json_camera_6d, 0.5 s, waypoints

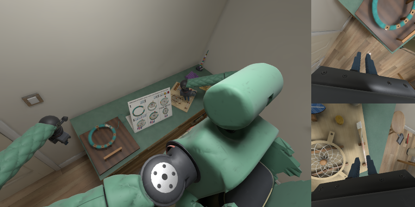R 327 -44 1465, 26 65 71, 88 13 -45, 20. L -548 232 845, -16 62 77, 91 39 -13, 15. Base. Camera 1130, 16 -63 -76
{"right": {"position": [0.327, -0.044, 1.465], "rotation": [0.387, -0.749, 0.537, 0.883, 0.134, -0.449], "gripper": 0.020}, "left": {"position": [-0.548, 0.232, 0.845], "rotation": [0.381, -0.678, 0.629, 0.911, 0.390, -0.131], "gripper": 0.015}, "base": [0.000, 0.000, 0.000]}

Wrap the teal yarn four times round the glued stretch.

{"right": {"position": [0.337, -0.021, 1.485], "rotation": [0.426, -0.742, 0.518, 0.862, 0.158, -0.482], "gripper": 0.020}, "left": {"position": [-0.628, 0.266, 0.756], "rotation": [0.190, -0.739, 0.646, 0.969, 0.249, 0.001], "gripper": 0.015}, "base": [0.000, 0.000, 0.000]}
